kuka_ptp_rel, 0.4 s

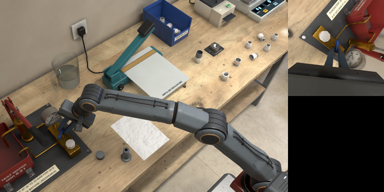R joints -38 39 48 2 62 92, 784 534 978, 38 34 -86, 71 49 51, 16. Torso joints 376. Camera 126 760 2042, 42 -44 -79, -68 -73 4

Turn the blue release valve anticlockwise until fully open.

PTP_REL {A1 -0.55, A2 -1.32, A3 2.25, A4 -1.28, A5 -1.00, A6 16.73}
GRIP(0.0)
